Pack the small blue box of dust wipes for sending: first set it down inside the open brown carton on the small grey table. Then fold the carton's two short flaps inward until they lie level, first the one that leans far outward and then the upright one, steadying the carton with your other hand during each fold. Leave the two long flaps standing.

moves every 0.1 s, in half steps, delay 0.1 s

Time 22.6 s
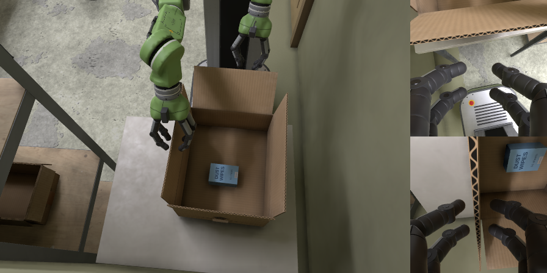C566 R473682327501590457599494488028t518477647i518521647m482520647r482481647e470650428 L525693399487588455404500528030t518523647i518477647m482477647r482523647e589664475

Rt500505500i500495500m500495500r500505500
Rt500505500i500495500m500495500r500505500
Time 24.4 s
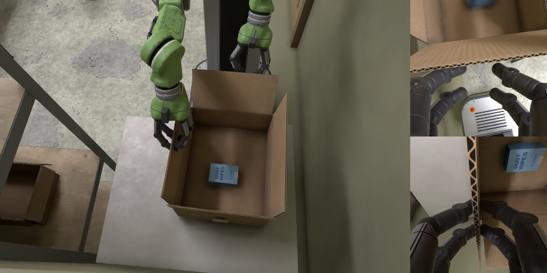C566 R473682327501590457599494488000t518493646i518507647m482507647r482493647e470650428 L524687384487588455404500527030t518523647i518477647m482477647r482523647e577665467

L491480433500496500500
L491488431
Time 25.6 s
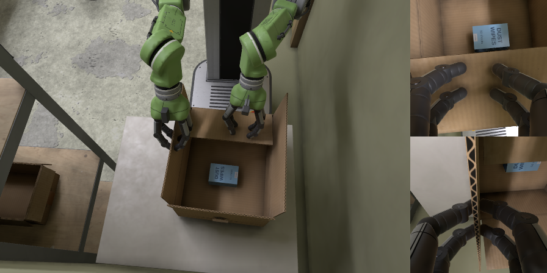C566 R473682327501590457599494488000t518493646i518507647m482507647r482493647e470650428 L519697342491591459403500523030t518523647i518477647m482477647r482523647e557664434

L498526492
L500514498
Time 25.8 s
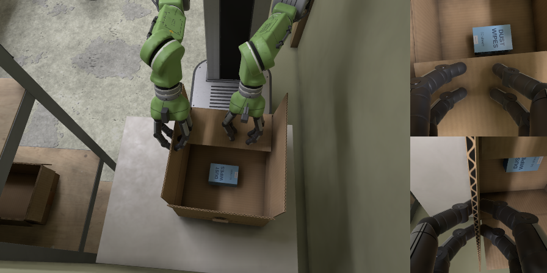C566 R473682327501590457599494488000t518493646i518507647m482507647r482493647e470650428 L518700339491591459403500523030t518523647i518477647m482477647r482523647e556664432

L500510500
hold
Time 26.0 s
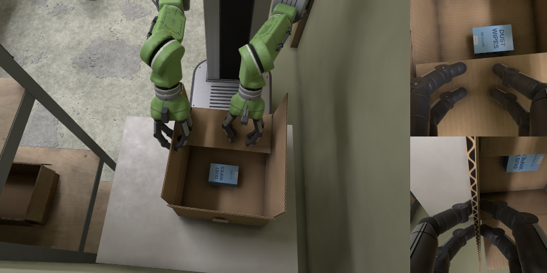C566 R473682327501590457599494488000t518493646i518507647m482507647r482493647e470650428 L518702339490591459403500523030t518523647i518477647m482477647r482523647e556664432

L500502502
hold
hold
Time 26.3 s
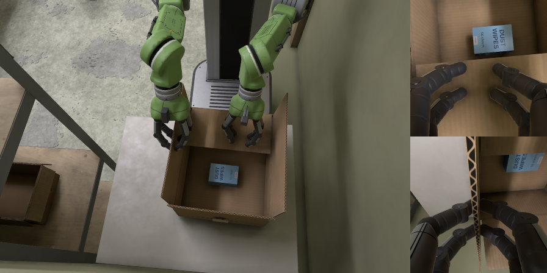C566 R473682327501590457599494488000t518493646i518507647m482507647r482493647e470650428 L518702339490591459403500523030t518523647i518477647m482477647r482523647e556665432

L500486496
L499470486498498500500
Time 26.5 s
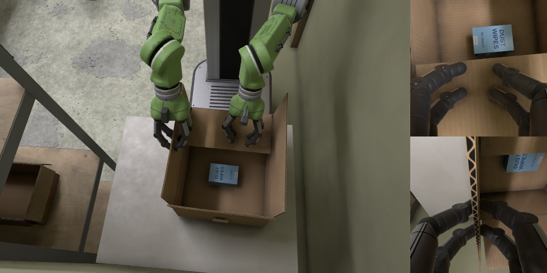C566 R473682327501590457599494488000t518493646i518507647m482507647r482493647e470650428 L518702339490591459403500523030t518523647i518477647m482477647r482523647e556665433

L496450464492498502500
L491438443488500503500
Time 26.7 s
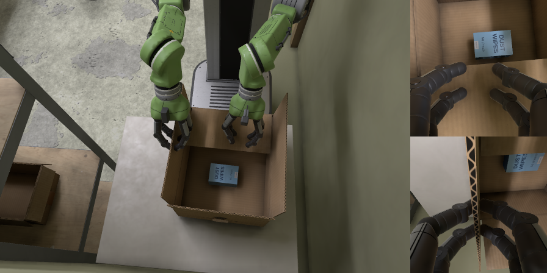C566 R473682327501590457599494488000t518493646i518507647m482507647r482493647e470650428 L518698336491590458403500522030t518523647i518477647m482477647r482523647e556664431

L490434427484498503500
L490434419480498505500
